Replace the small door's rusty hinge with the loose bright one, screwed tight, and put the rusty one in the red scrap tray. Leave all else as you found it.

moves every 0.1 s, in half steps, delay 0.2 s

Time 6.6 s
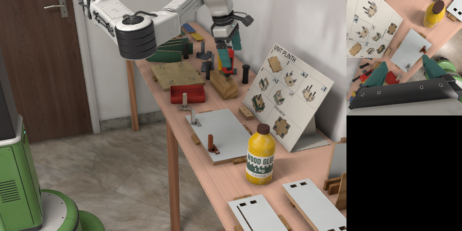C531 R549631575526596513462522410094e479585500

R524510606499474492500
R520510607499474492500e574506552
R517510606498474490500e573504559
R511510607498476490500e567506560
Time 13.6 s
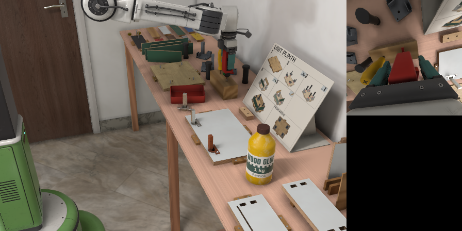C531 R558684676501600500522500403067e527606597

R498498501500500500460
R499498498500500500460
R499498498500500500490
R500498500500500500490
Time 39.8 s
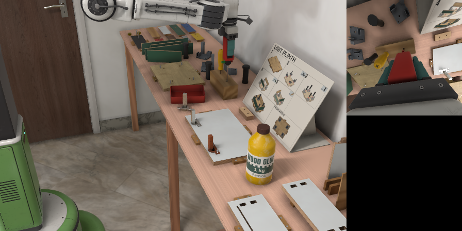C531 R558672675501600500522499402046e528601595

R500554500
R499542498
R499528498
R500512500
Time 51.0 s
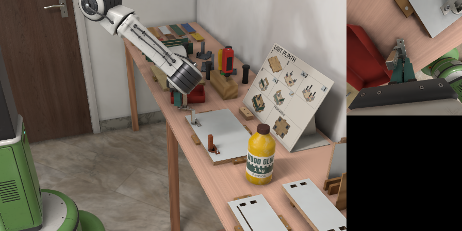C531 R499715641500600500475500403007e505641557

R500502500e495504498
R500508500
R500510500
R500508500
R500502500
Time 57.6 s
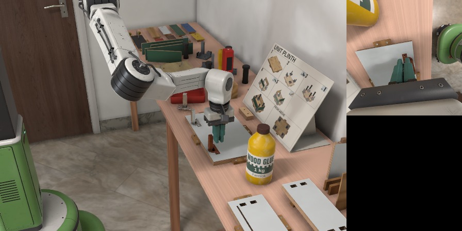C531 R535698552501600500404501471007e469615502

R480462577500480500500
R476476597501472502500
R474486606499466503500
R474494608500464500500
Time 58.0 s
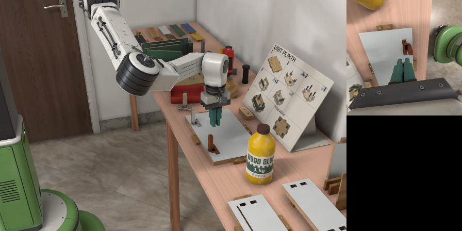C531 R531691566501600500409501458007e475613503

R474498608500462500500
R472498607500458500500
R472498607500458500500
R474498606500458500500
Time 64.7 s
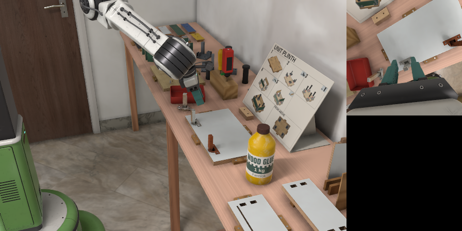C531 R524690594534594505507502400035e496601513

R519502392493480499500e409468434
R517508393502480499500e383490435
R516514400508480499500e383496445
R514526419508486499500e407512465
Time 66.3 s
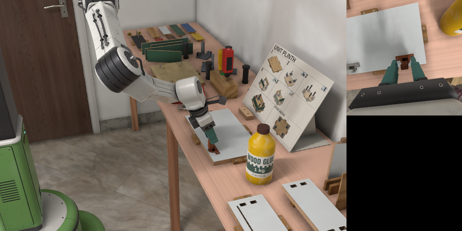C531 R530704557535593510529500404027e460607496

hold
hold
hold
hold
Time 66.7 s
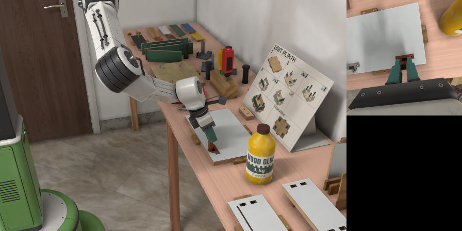C531 R530704557535593510529500404017e460607496

R500488500
R500476500
R500466500
R498458501
R499450503
R499444507
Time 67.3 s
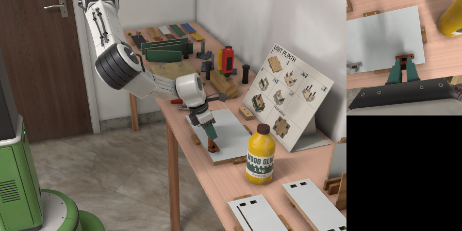C531 R530698557535593510529500404017e461601495

R502436523500496500500e514456498
R500432544499492503500e527456501
R501444570499490503500e549472511
R499464590500488500500e565498523
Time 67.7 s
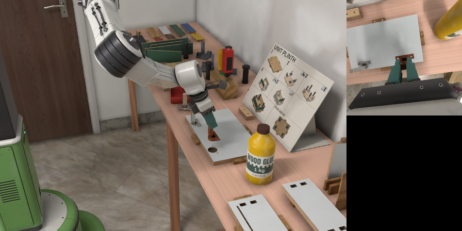C531 R530687560535593511531500405017e464591494

R499482604500486500500e577522533
R499494608500484500500e586530544
R496500612500484500500e586534549
R493498611500484500500e586534560
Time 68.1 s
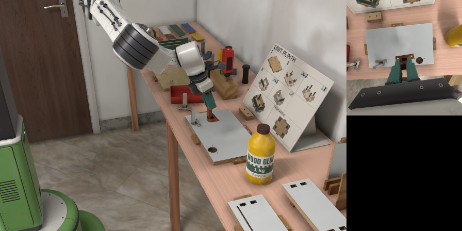C531 R530680580532594514540500408017e481594501

R489498611501484502500e582534564
R486500610501482502500e578532570
R485500608500482500500e574532576
R481500608500482500500
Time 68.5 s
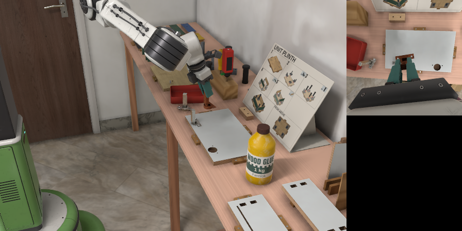C531 R528680607530594518552500415017e499601515

R479498608502482499500
R476498607502482499500
R472498607502484499500
R469498606502484499500
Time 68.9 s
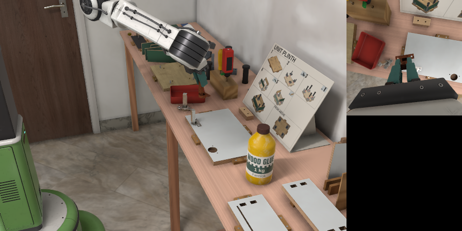C531 R524680628527594522562500422017e513607534

R467498605502484499500
R466500603499486498500e532526604
R464510600502486499500
R467524592502488499500
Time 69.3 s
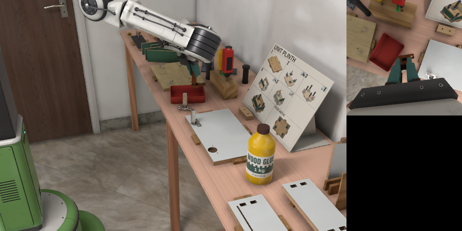C531 R516680654525593525572500430017e522612557

R476542568502492499500
R484554547502494499500
R493550523
R496538506
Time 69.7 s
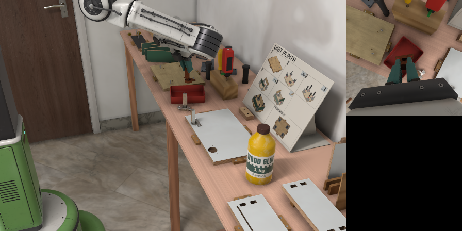C531 R511687668523593528576500435017e523619573

R499520498500500500500
hold
R500498500
hold
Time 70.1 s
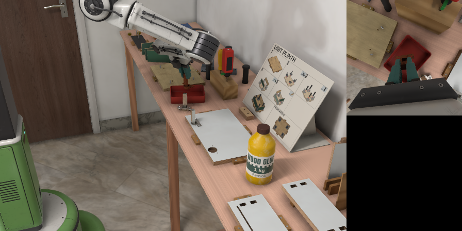C531 R510694670523593528577500436017e522622574

R500500500
R500512500
R500524500
R500536500
R499544498
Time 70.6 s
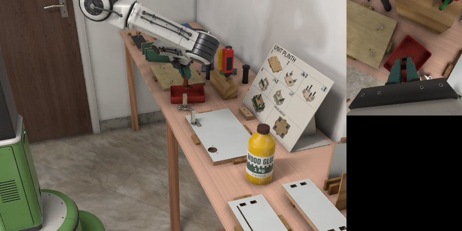C531 R510696670523593528577500436017e521624574

R499540498
R500526500
R498512501
hold
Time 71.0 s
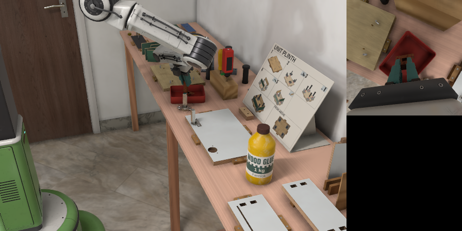C531 R511704670523593528577500436017e519628574

hold
R499502498500500500519
hold
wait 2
R500502500498500501500
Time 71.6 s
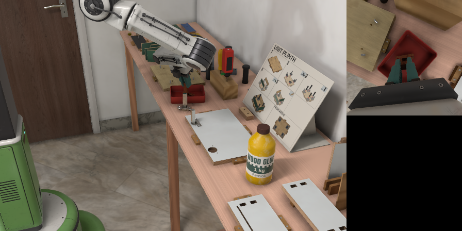C531 R511705670524593528577500436017e519628574

hold
hold
hold
hold
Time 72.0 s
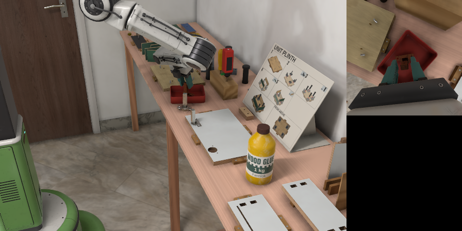C531 R511706670523593528577500436036e519628575

hold
R499486498
R499472498
R500456500
R499446498500502500504
R498450486500508504500
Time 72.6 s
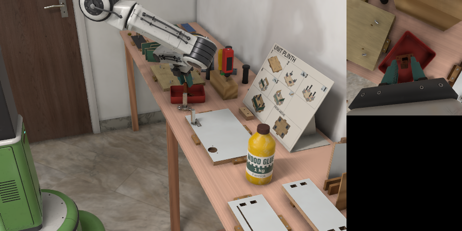C531 R510700670523593528577500436036e520625574

R498462470500516509500
R498476461499532516500
R494490459497550523500
R495498460495558527500
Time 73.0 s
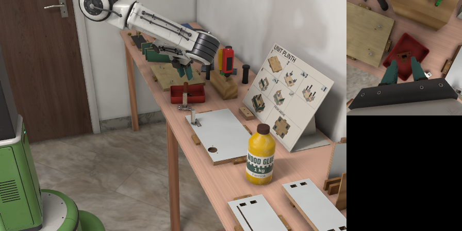C531 R510692666521594526571503429040e521622569

R495500460494560525500
R494500463492562521500
R494502463489562520500
R495504460489562520500
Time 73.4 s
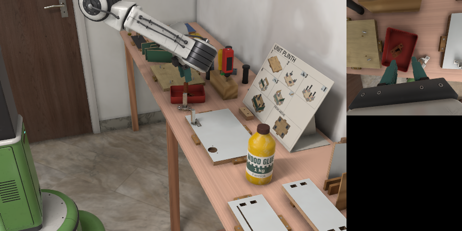C531 R509691656511598513527510404040e517628564

R494506459489560518500e473534484
R494514459488548512500
R496522462491534509500
R497528475495518504500
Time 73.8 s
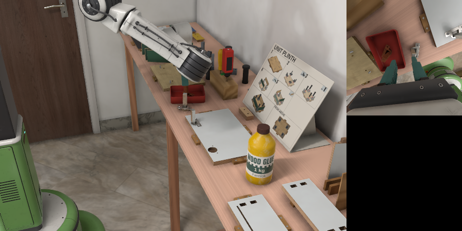C531 R508692649502600504487504401040e511635561

R500528489
R501516497
R499504498
hold
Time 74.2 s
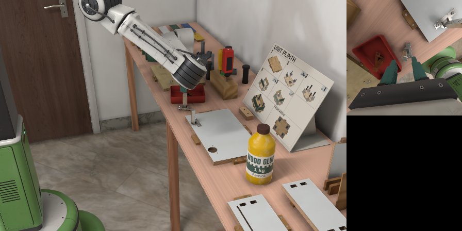C531 R508698644500600500475500403040e509638558

hold
hold
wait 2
R500508500
R500518500
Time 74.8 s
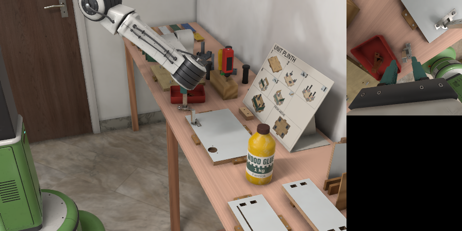C531 R508698644500600500476500403040e509638558

R498528501
R498532501
R500528500
R500522500
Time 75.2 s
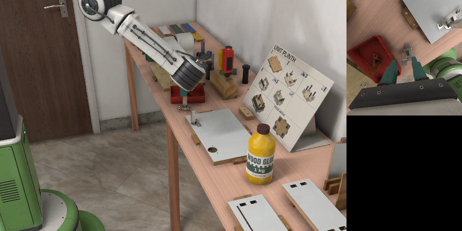C531 R507705644500600500476500403040e508639558

R500512500
hold
R500500500499500498500
hold
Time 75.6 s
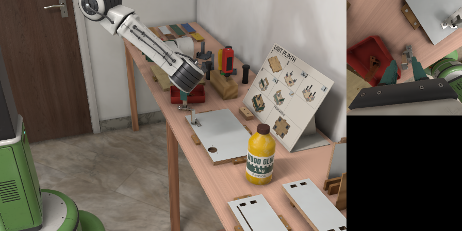C531 R507707644500600500476500403040e507640559

hold
R500498500500500500460
hold
hold
hold
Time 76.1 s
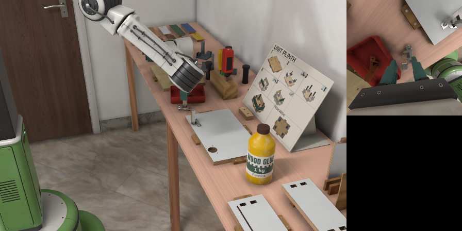C531 R507707644500600500476500403037e507640559

hold
hold
hold
hold
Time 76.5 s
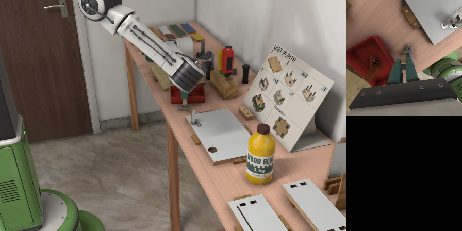C531 R507707644500600500476500403013e507640559

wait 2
R500486500
R500472500
R499454498
R501440497500506500500
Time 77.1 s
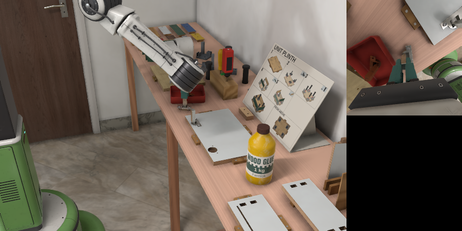C531 R508705644501600500476500403013e508639559

R504428494505528496500
R508424488510552493500
R515430480515562489500
R520442471518566485500
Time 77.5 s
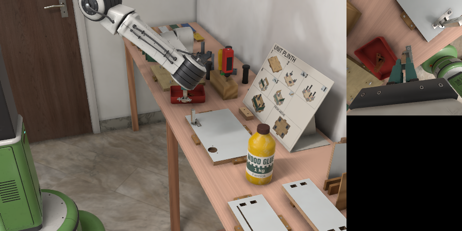C531 R508692643503600502462503407013e507638555

R525456462519566485500
R528472454522566486500
R530486451522566486500
R530494449521566488500
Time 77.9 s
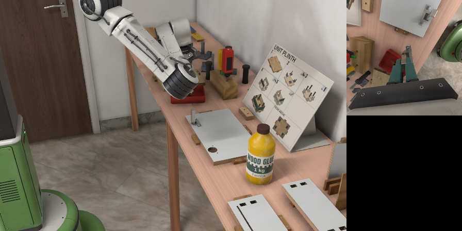C531 R514680635519597513421523443013e497644545

R527498448519566494500
R525498449519566498500
R523498448519566502500
R520498447518566505500
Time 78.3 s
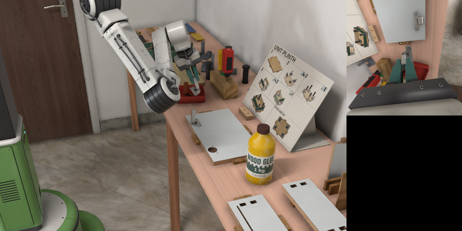C531 R519679625530594515406532486013e481651537

R518500448516566506500
R516500449516566506500e437536516
R515500447518568505500e439536521
R515498447518568505500
